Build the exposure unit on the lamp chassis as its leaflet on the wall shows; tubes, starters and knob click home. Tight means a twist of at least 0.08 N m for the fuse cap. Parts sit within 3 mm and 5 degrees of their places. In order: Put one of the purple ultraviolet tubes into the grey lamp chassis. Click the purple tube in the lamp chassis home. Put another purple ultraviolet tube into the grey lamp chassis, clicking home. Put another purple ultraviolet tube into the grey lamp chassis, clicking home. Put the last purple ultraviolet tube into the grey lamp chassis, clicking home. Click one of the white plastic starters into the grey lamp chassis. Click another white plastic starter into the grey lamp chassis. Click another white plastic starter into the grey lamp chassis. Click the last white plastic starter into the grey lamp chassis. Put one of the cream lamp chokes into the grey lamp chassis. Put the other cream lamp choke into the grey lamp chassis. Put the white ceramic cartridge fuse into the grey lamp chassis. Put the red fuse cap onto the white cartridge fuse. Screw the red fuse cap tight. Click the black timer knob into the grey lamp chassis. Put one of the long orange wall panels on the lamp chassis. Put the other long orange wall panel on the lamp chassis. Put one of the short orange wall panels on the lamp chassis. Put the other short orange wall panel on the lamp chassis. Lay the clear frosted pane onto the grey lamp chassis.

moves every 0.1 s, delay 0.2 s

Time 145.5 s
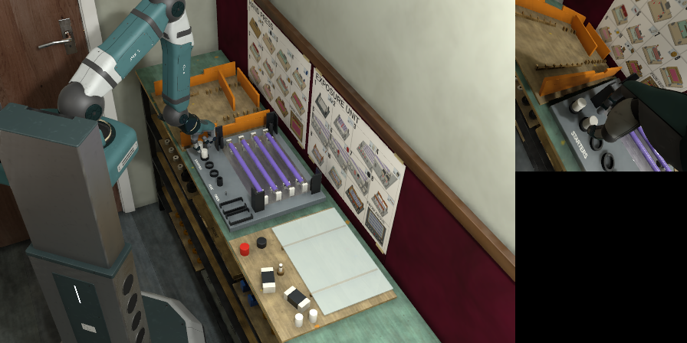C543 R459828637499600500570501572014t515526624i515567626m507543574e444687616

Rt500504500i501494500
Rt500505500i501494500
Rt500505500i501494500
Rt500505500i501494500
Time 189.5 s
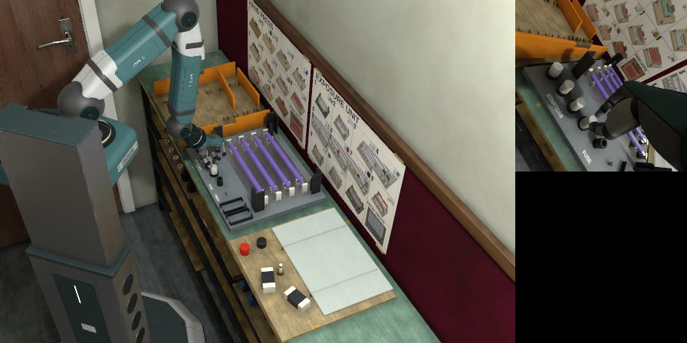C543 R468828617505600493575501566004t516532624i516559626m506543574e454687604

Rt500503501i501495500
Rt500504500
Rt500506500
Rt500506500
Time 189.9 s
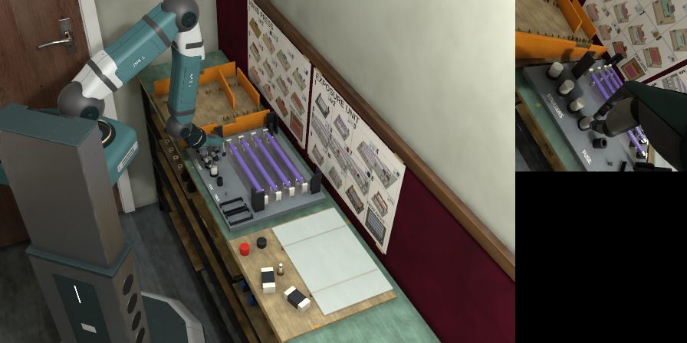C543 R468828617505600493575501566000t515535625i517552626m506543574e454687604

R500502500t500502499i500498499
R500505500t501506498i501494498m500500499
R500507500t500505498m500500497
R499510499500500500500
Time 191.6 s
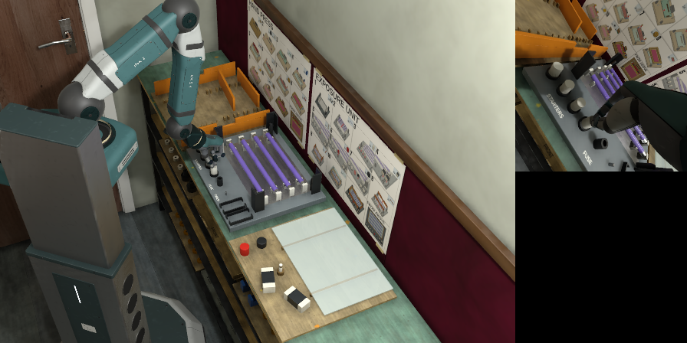C543 R468828617506600493575500566000t515540625i517550625m506544568e454688605

Rt500488500i498517500m500500505
Ri499511500
Ri500504500
hold
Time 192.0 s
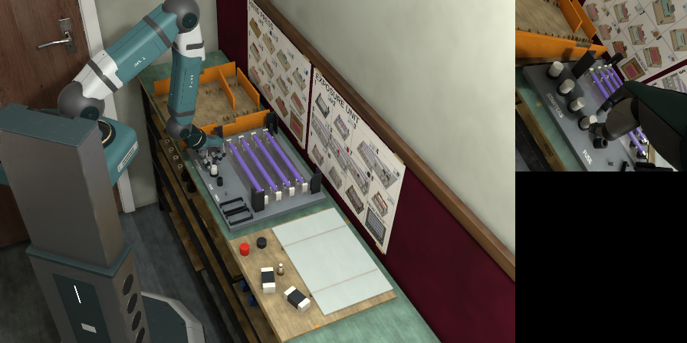C543 R468828617506600493576500566012t515528624i515566625m506543574e454688605

R500501500
R500505500
R500510500
R500512500
R500511500
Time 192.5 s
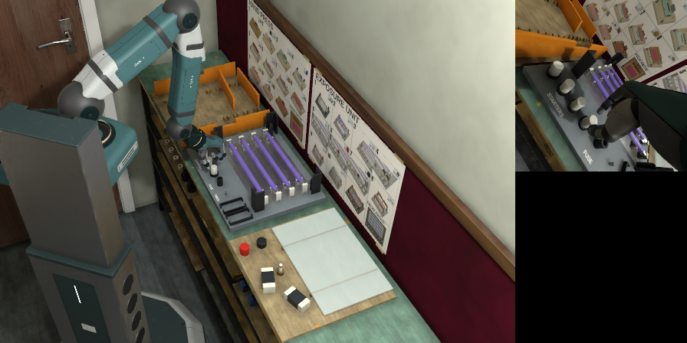C543 R468829617506600493576500566014t515526624i515568625m506543574e455689605

R500506500
hold
hold
Rt500504500i500495500
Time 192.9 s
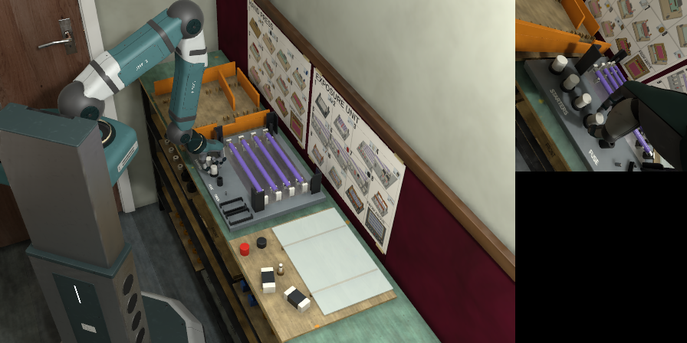C543 R468833617506600493576500566014t515526624i515568625m506543574e456693606

hold
Rt500504500i500495500
Rt500504500i500495500
Rt500501500i500498500
Rt501504499i501494498m500500499
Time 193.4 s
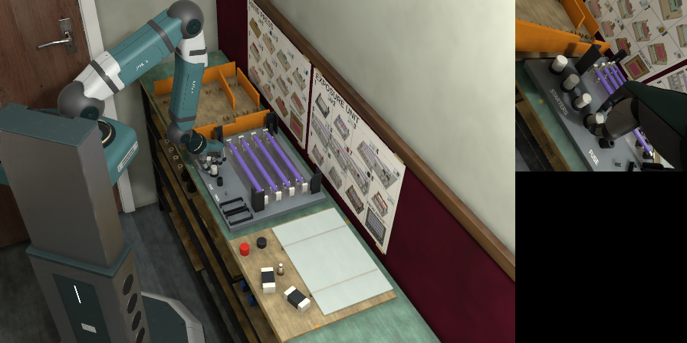C543 R468833617506600493576500566009t515530624i515563626m506543574e456693606

Rt501508498i502491497m500500497
Rt501509497i502490496
R500499500t501511497i502489497m500500497
R500498500t501510497i501490497m500500497
R500497500m500500497
Rm500500497
hold
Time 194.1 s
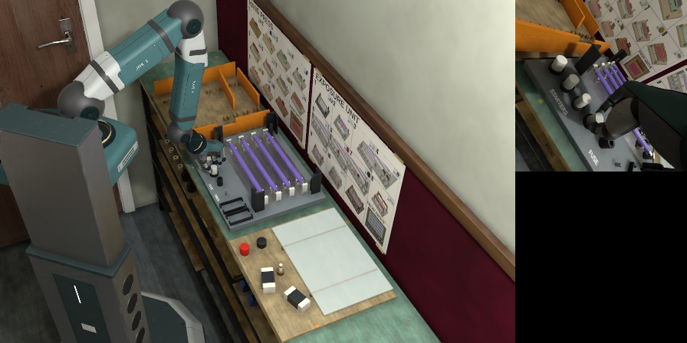C543 R468833617506600493576500566007t515531624i516562625m506544570e456693606

Rm500500497
hold
Rt501505499i501495499m500500499
Rt500501500i500501500m500500502
Rt500498500i500502500
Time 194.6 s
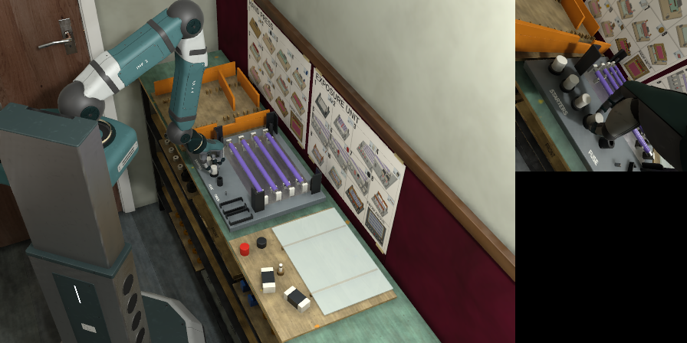C543 R468833617506600493575500566007t515531624i516562625m507544566e456693606

Rt500496500i500504500
Rt500496500i500504500
Ri500504500
Rm500500502
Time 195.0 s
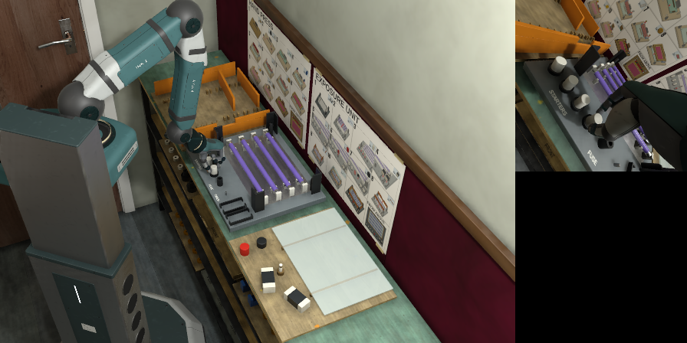C543 R468833617506600493576500566012t515527624i516565625m507544568e456692606

Rt500499500m500499504
R500496500
R500490500m500499503
R501481497500501500500t500499500i499501500m500500502
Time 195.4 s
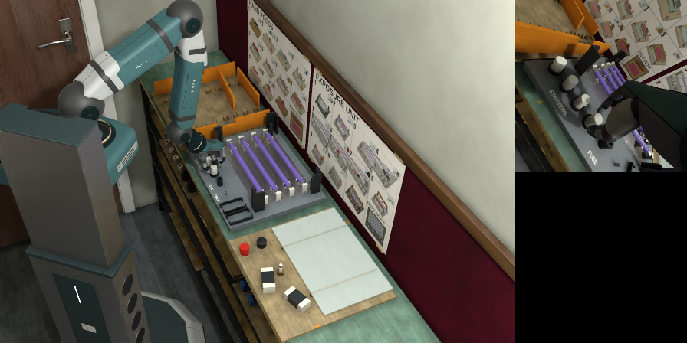C543 R468832617506600493576500566015t515525624i516568625m507543571e456692606

R503471494500503500500
R507466487501506500500t500498500i500502500m500501502
R511469478502510501500
R515477469502514501500t500497500i500502500
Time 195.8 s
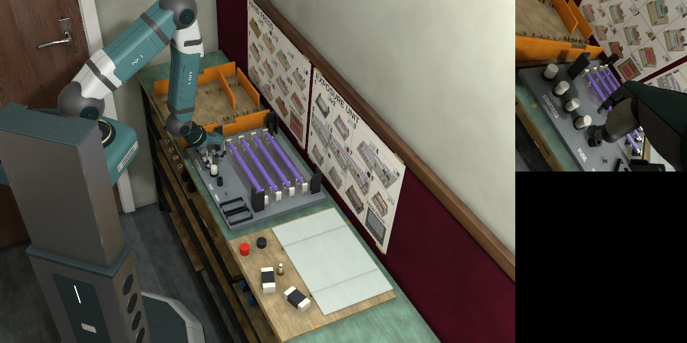C543 R469823615506600494577500564016t515525624i515569626m507543573e453684603

R519487463503516500500
R521494460503518500500t500497500i500503500
R521498459503518500500
R521499458503518500500t500496500i500503500
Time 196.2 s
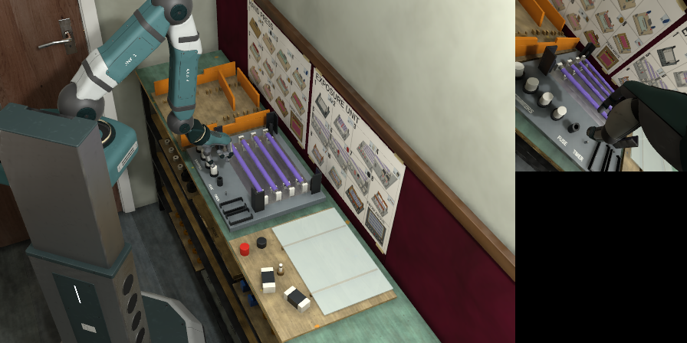C543 R475815603504600497589498546021t515522624i515572626m507543574e452674590

R521500457503518499500
R522500455503518499500t501496500i500503500
R522500454503518499500
R522500454503518499500t500496500i500504500
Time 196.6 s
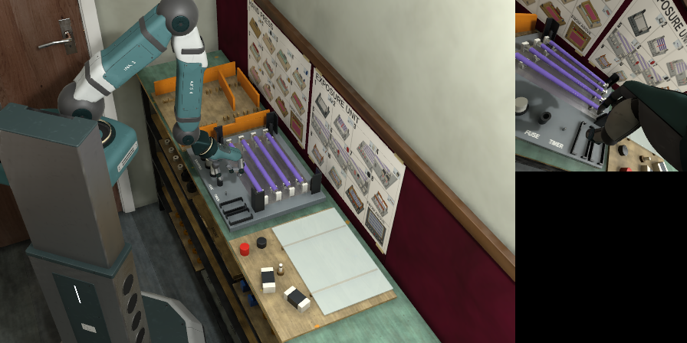C543 R484814586504600501598496521026t515518624i515575626m507544574e456674578

R522500453503518499500
R523500451503518499500t500496500i500504500
R524500450503518498500
R524500449503517498500t500496500i500504500
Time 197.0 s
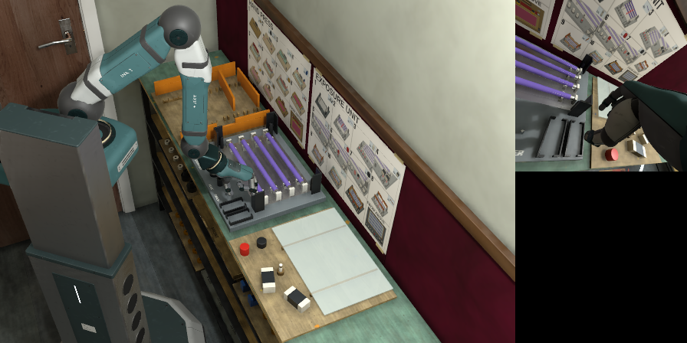C543 R493814568505600505600495494032t515514624i515579626m507544574e459675564

R523500449503517498500
R523500448503516498500t500496500i500504500
R523500448503516497500
R524499448503515497500t500496500i500504500
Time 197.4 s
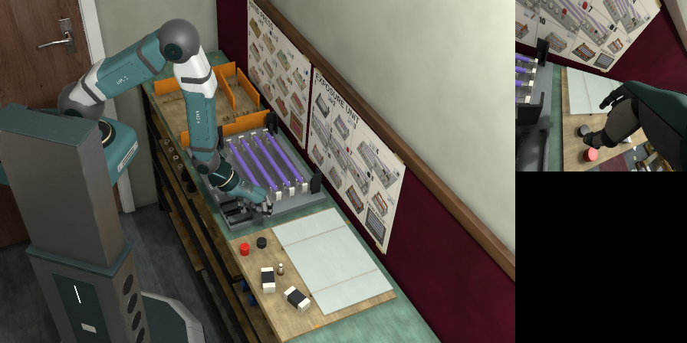C543 R503814547510599509595494469038t515510624i515583626m507544574e459677552

R524499449503514497500
R523500449503514497500t500496500i500504500
R523500448503513497500
R523500448503513497500t500496500i500504500
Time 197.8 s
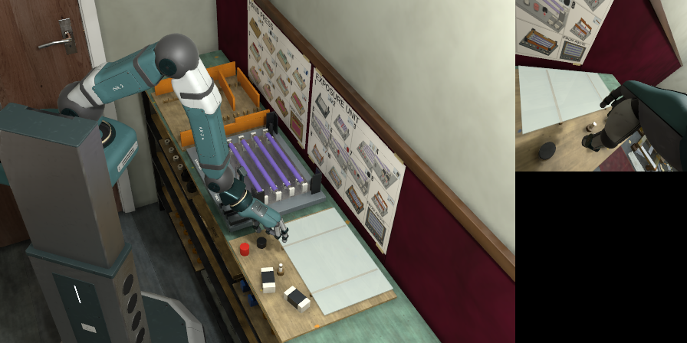C543 R514814527515598511586492449044t515506624i515588626m507544574e458679541

R523501450503512497500
R520506454502510497500t500497500i500503500
R518513459502509497500
R513520469501507497500t500498500
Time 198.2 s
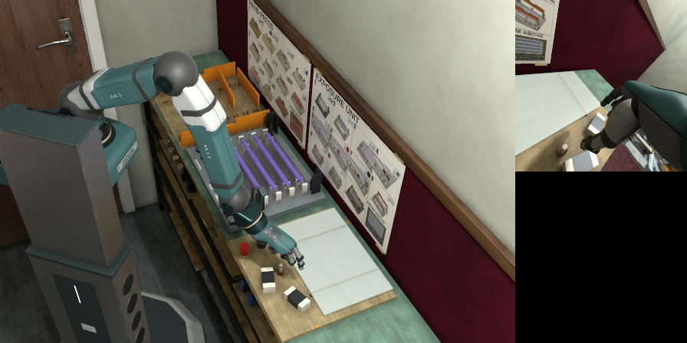C543 R525815506521597513574492434050t515502624i515592626m507544574e458685531

R508525480500504498500
R504525489500502499500
R501519495
R499511498
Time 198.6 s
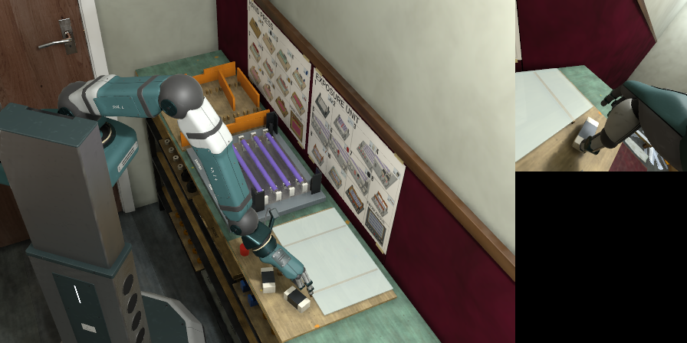C543 R530823495525596513568492428053t515500624i515593626m507544574e461695525

hold
hold
R500500500
hold
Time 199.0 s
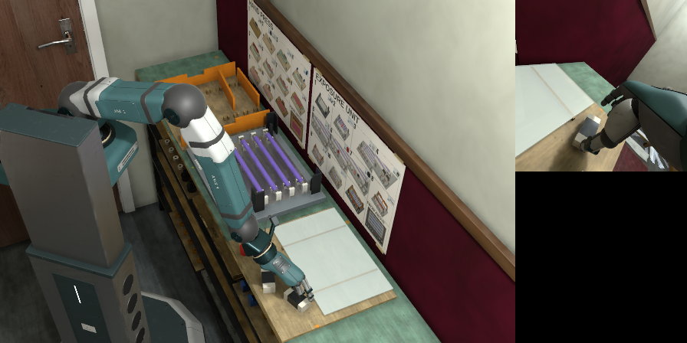C543 R530828494525596512568491427053t515500624i515593626m507544574e462700523

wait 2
R500503501
R500507501
R500513500
R500516500
R499518500
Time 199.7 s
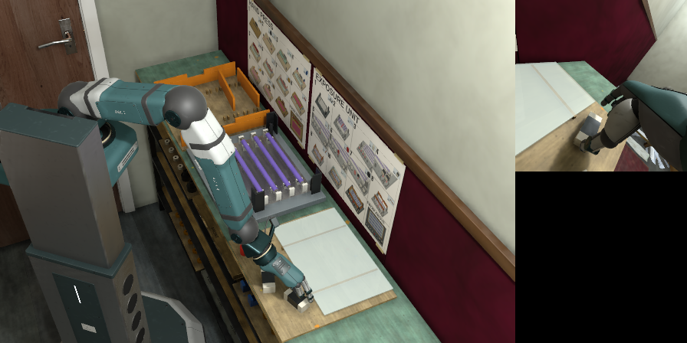C543 R530830494525596512568491427053t515500624i515593626m507544574e463701523

R500516500
R500511500
R500507500
R500503500
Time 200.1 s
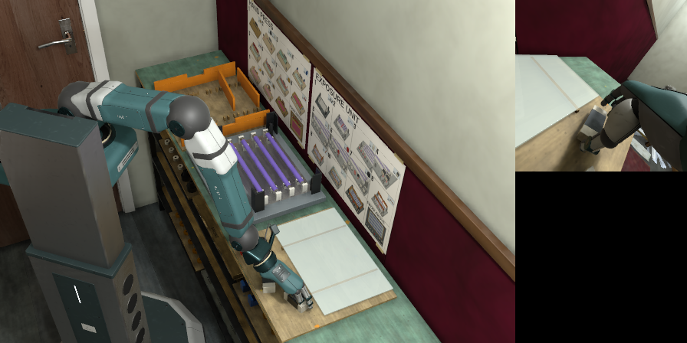C543 R530837494525596512568491427053t515500624i515593626m507544574e464708522

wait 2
Rt500505500i500496500
hold
Ri500496500
Rt500504500i500496500
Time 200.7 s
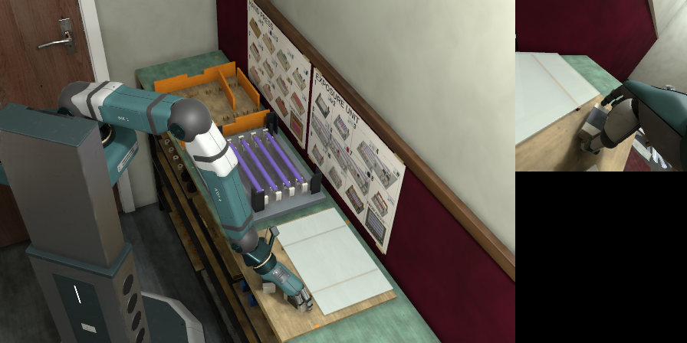C543 R530838494526596512568491427052t515501624i515592626m507544574e465709522

Rt500504500
Rt500504500i500496500
Rt500501500i500499500
Rt500505500i500495500m500500498
Rt500508500i500493500m500500497
Rm500500497
Rt501509500i501492500m500500497
Rm500500497
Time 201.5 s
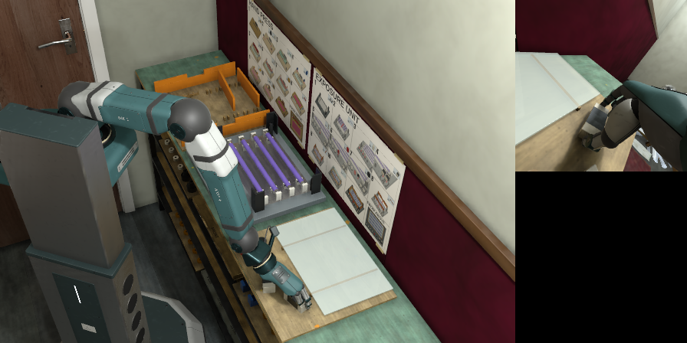C543 R530838494526596512568491427043t515507624i515586626m507544573e465709522

Rm500500497
R500499500t500510500i500490500m500500497
R500493501t501517499i501484499m500500497
R499486504t501520498i501482498m500500497
R496477512500499499500i501481498m500500497
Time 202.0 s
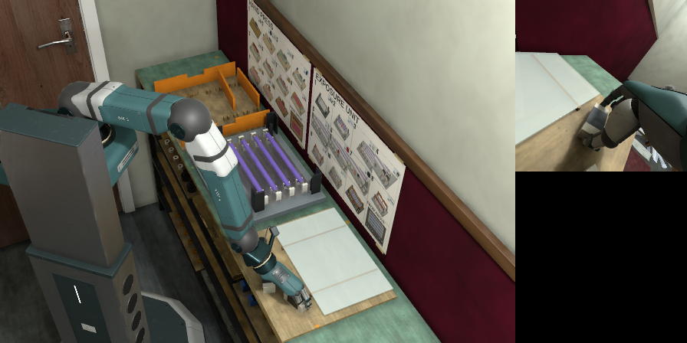C543 R530838494525596513568491427042t515507624i515586626m507544567e465709522

R492472523500498499500t501520498
R489473535500496498500m500501498
R487479545500494498500
R485484551501493498500
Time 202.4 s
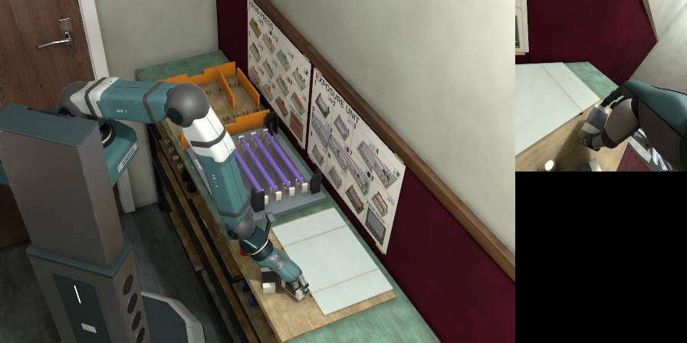C543 R528828501527595513570490429042t515508624i514585625m507544564e464701525

R485486553501493498500
R485487553501492498500
R485487554501491499500
R485487554501491499500
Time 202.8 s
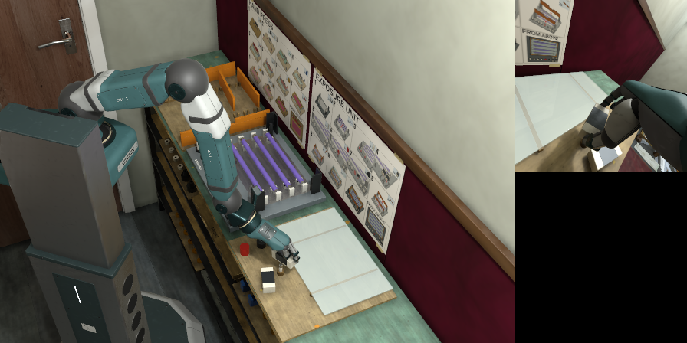C543 R521822521528595516576488436042t515508624i514585625m507545563e463691534

R485486554501491498500
R485486555502490498500
R485487555502490498500
R485487554502489498500
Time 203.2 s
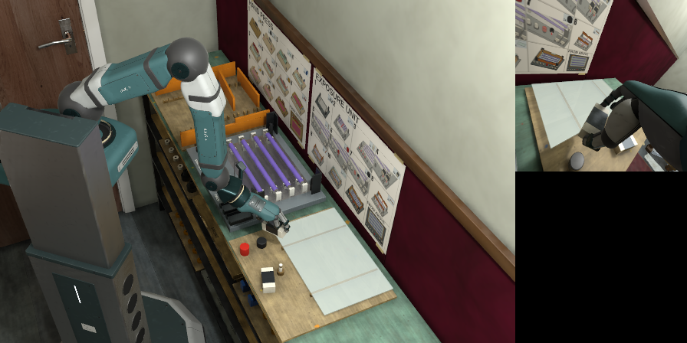C543 R515816543528594521583487446042t515508624i514585625m507545563e463685545

R485487554501489498500
R486487552502489498500
R487488548502489499500
R490491538501491499500
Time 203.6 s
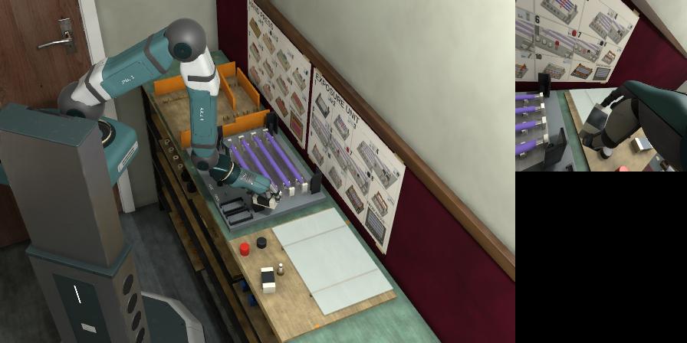C543 R508810565527592527590485460042t515508624i514585625m507545563e462680558

R493494526501494499500
R497496514
hold
hold
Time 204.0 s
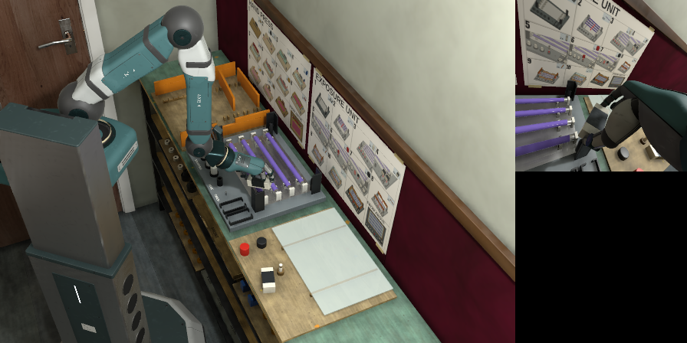C543 R504807579526592531594484470042t515508624i514585625m507545563e460677567

hold
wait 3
R499499501
hold
R499499500500500500500
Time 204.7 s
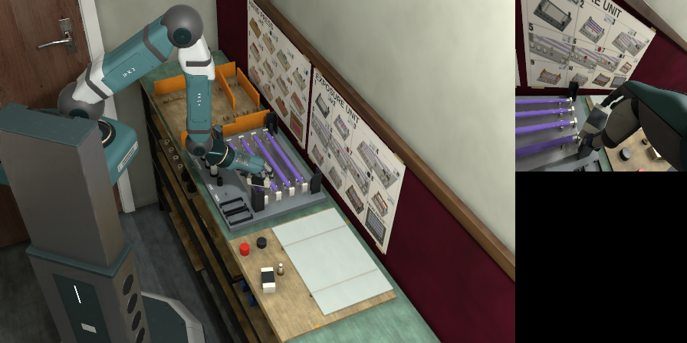C543 R504807579525592531594484470042t515508624i514585625m507545563e459677568

R500499500
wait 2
B500500506
B500500517
B500500530
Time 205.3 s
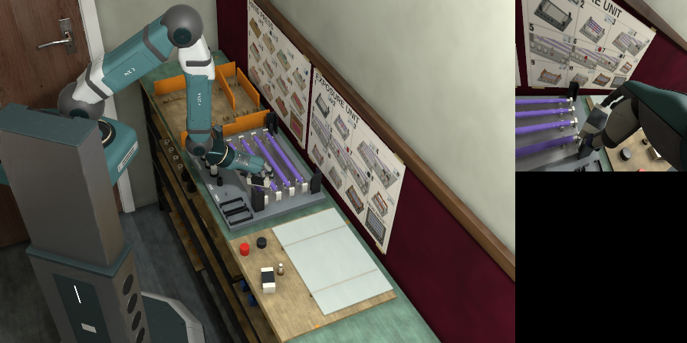C543 R504807580525592531594484470042t515508624i514585625m507545563e459676568

R499499501t500520498i503481498 B500500542
B500500553
B500500562
B500500569
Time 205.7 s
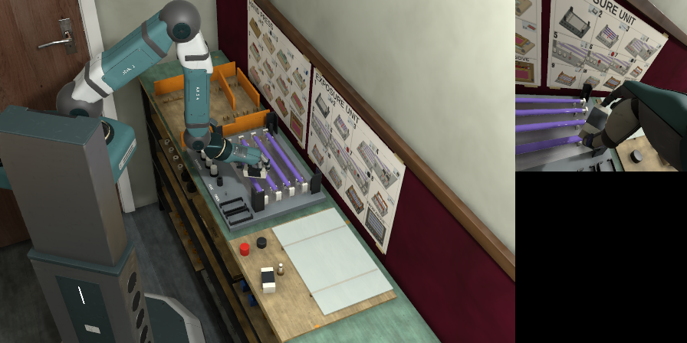C543 R500807591522592534597484479042t514508624i515585625m507545563e458676574

B500500574
R499499501 B500500578
Rt503519498i500481498 B500500580
B500500580
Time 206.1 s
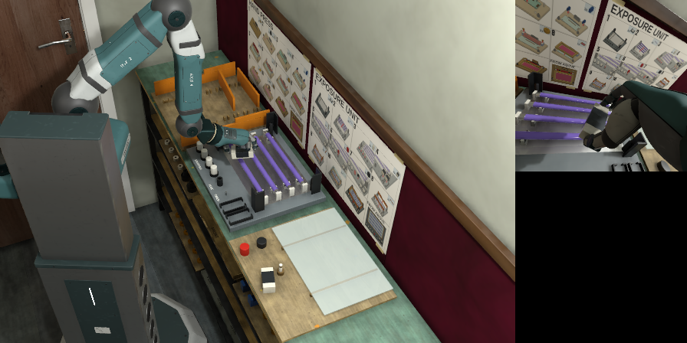C543 R489807613515592537599484499042t513508624i516585625m507545563e451676587

R500499500500500500500 B500500577
B500500572
B500500565
B500500557
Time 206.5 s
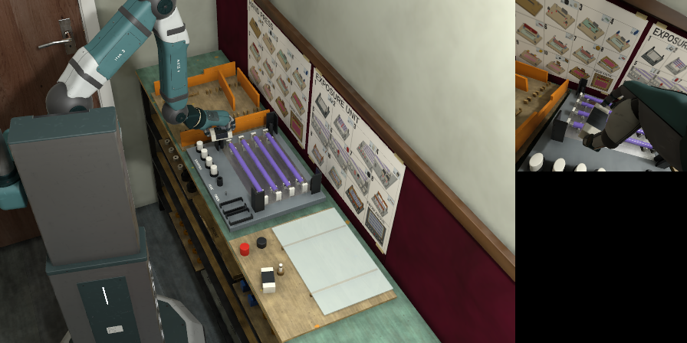C543 R471807635506592540596484522042t514508624i515585625m507545563e440676601

R500499499 B500500548
B500500537
B500500524
B500500512
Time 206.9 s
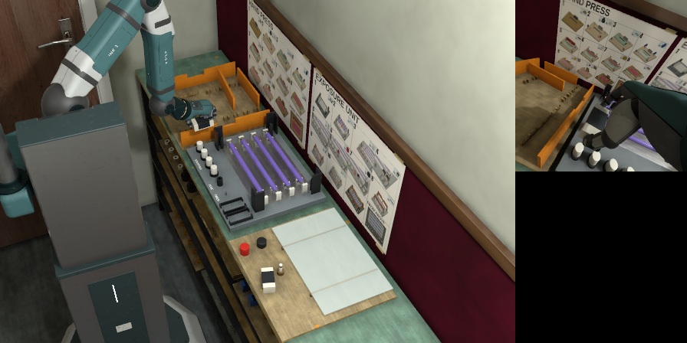C543 R456807647499592540591484537042t514508624i515585625m507545563e430676609

R501499500 B496500503
B488500500
B476500499
B464500499
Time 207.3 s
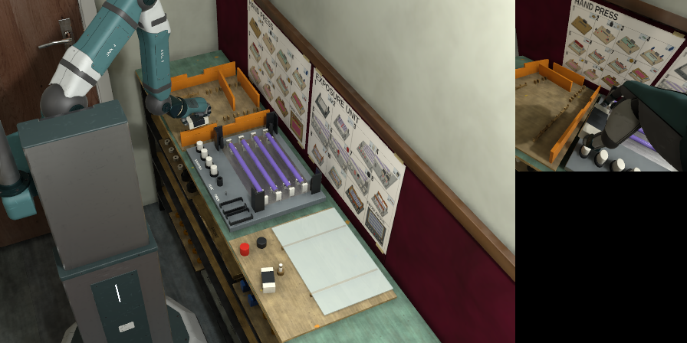C543 R454807649498592540590484540042t514508624i515585625m507545563e428676611

B454500499
R500499498 B446500500
B439500500
Rt503520499 B435500500
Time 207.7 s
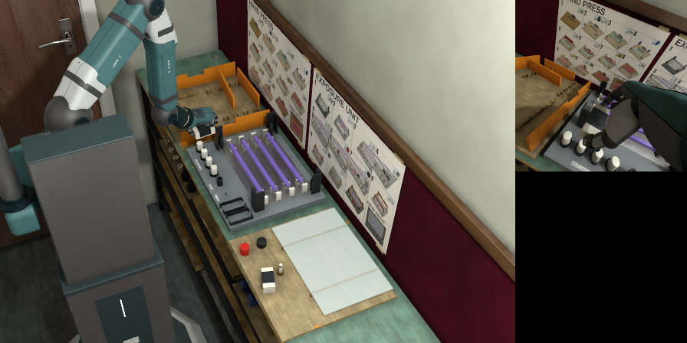C543 R461807634498592540590484540042t514508624i515585625m507545563e434676598

B432500500
B432500501
B434500501
B439500500
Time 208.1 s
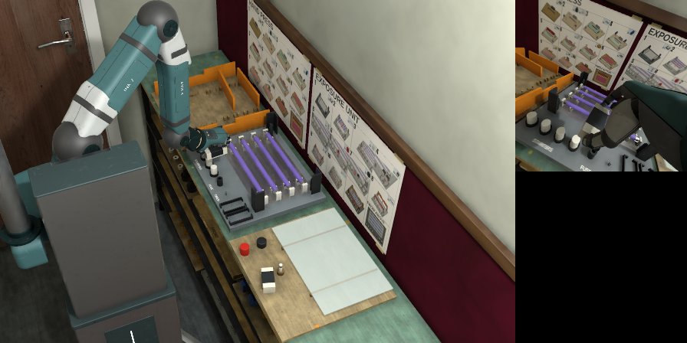C543 R472807608498592540590484540042t515508624i515585625m507545563e445677573

B445500500
B453500500
B462500500
B473500500
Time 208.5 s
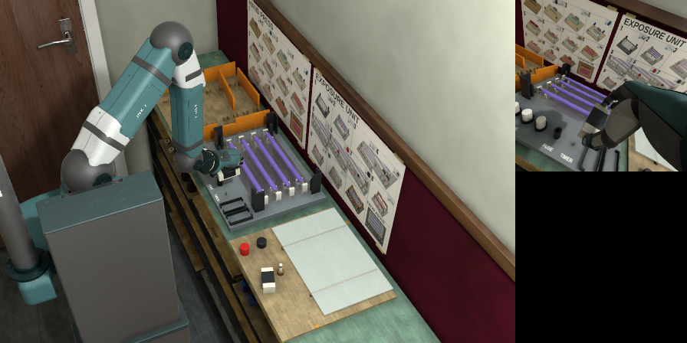C543 R482807585498592540590484540042t515508625i515585625m507545563e455677549

B485500500
hold
hold
hold
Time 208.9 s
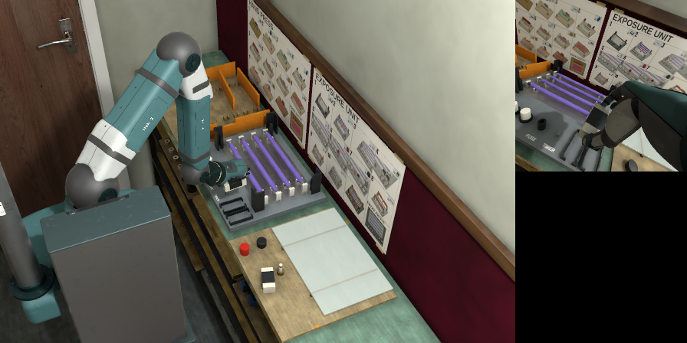C543 R486807576498591540590484540042t515508625i515585625m507545563e460677538

R500499499500500500500t501520498
hold
R500499500
hold
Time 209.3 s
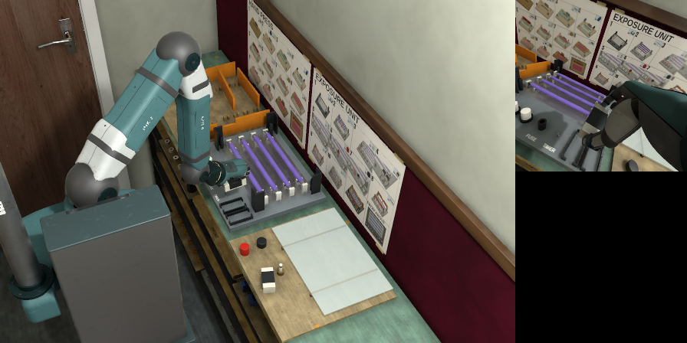C543 R486807576498592540590484540042t515508625i515585625m507545563e460677538

hold
hold
R499506501
R498515502
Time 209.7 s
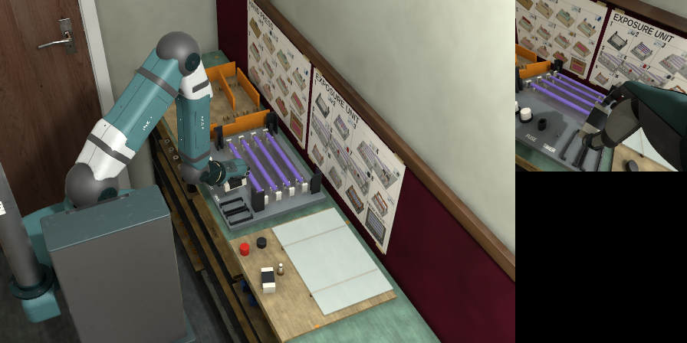C543 R486807576498592540590484540042t515508625i515585625m507545563e460677538

R498527503501499500500
R498536504
R497538504
R497533503
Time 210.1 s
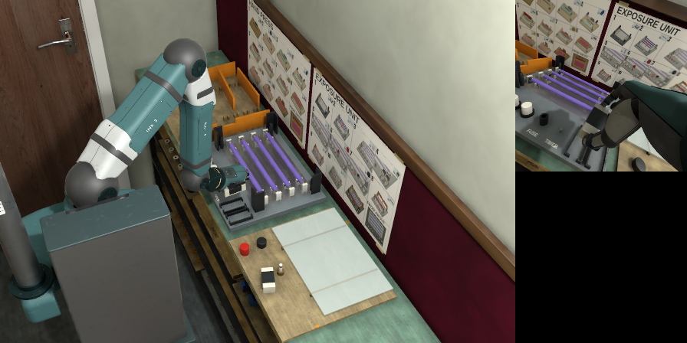C543 R485816577498591541590484541042t515508625i515585625m507545563e463683542

R498523501
R499513500
R500505499500500500500t500520498
hold
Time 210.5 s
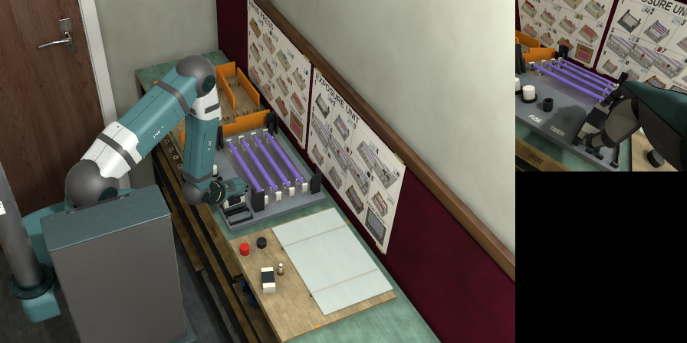C543 R484828579497591541590484541042t515508625i515585625m507545563e467698548

hold
hold
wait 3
R500498500
hold
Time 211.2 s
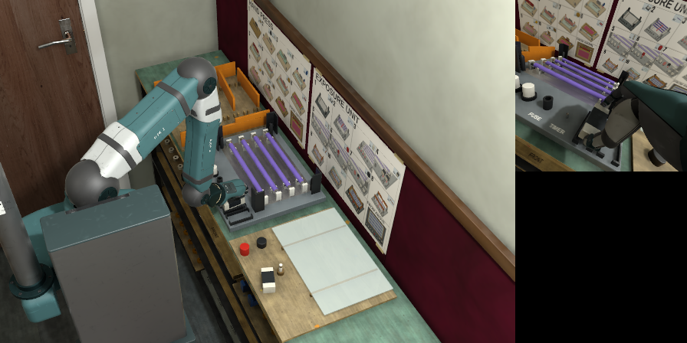C543 R484829578497591541590484541042t514508624i515585625m507545563e467699548

hold
hold
R501501500502501501500
R501503501503502501500
R501504501502502501500
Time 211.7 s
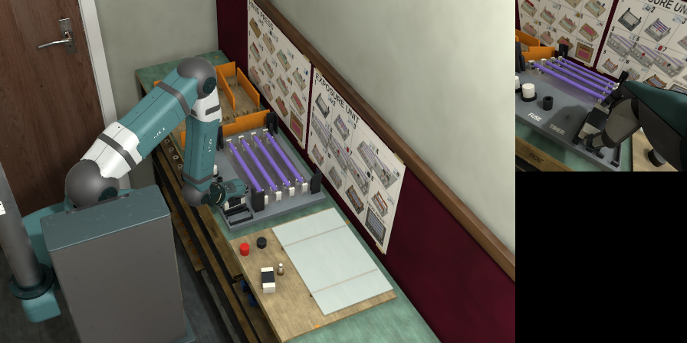C543 R484829579497591541590484541042t514508624i515585625m507545563e467699548

hold
R500500499
R499500497
hold
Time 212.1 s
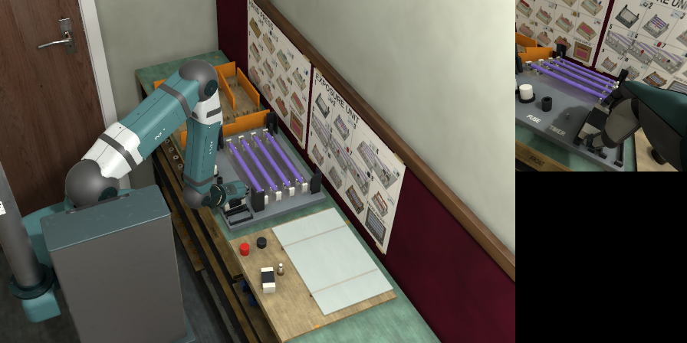C543 R485831579497590543591484539042t514508624i515585625m507545563e468701549

R499500499
R500501500
R500502500
R500503500
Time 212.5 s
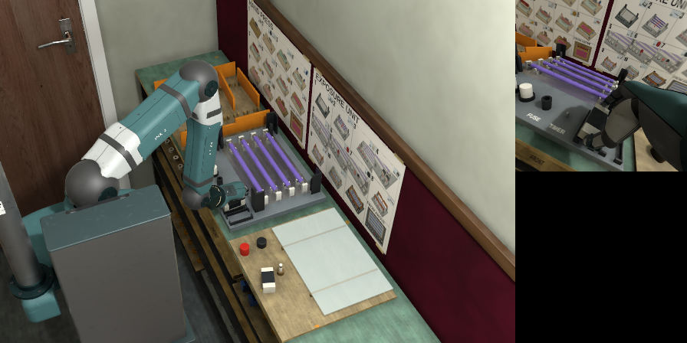C543 R484831578497590543591484539042t514508624i515585625m507545563e468702549

R500503500
hold
hold
hold
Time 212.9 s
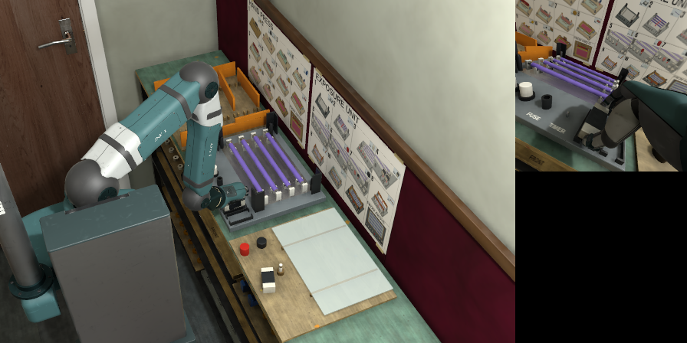C543 R485832579497590544591484539042t515508624i515585625m507545563e468703549

hold
hold
R500498500
R500495499
R499493499t502520498i501482499
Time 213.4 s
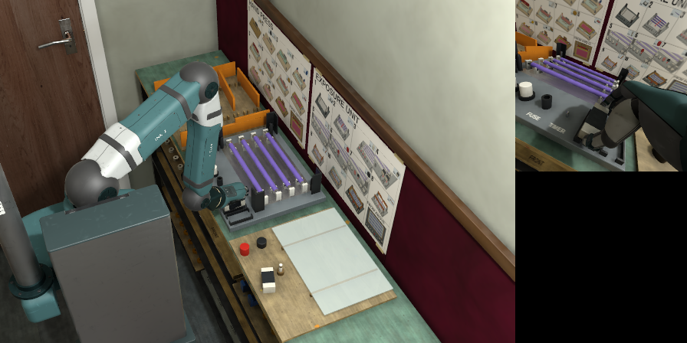C543 R485832579497590544591484539042t515508624i515585625m507545563e468703549

R499492500
hold
hold
hold
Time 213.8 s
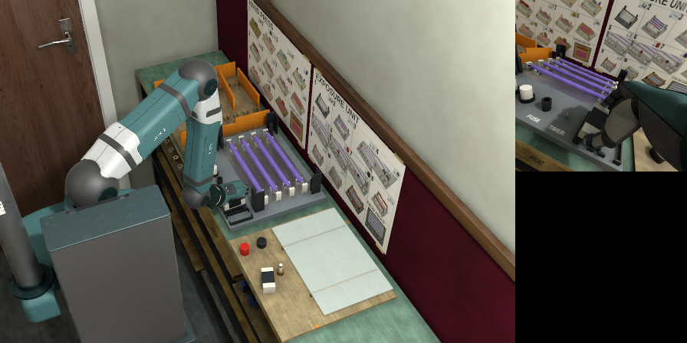C543 R485829578497590543591484539042t515508624i515585625m507545563e468700549

hold
hold
R500500501499500501500
R500501503498499501500
R500501502
